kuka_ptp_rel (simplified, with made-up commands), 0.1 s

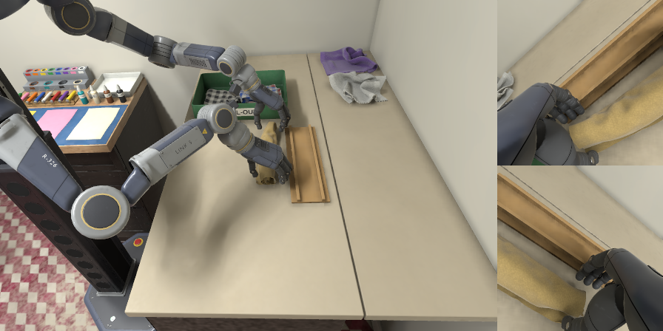R joints 20 52 -73 76 23 -67 53, 592 -41 37, -1 6 -100, 100 2 -1, 54, tips 15 12 124, 21 81 126, 4 82 125, -12 82 122, -27 83 109. L joints 41 51 -75 78 36 -60 27, 601 168 37, -2 -6 -100, -99 14 1, 54, tips 15 -12 124, 21 -82 126, 4 -82 125, -12 -82 122, -27 -84 109. Torso joints 707. Base. Camera 602 -631 641, -8 71 -70, 100 4 -7

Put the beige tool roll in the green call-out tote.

R: PTP_REL {A1 -0.12, A2 -0.20, A3 -0.05, A4 -0.33, A5 -0.20, A6 0.34, A7 0.05}
R: GRIP(54.1)
L: PTP_REL {A1 0.08, A2 -0.27, A3 -0.11, A4 -0.16, A5 -0.17, A6 0.30, A7 -0.10}
L: GRIP(54.3)
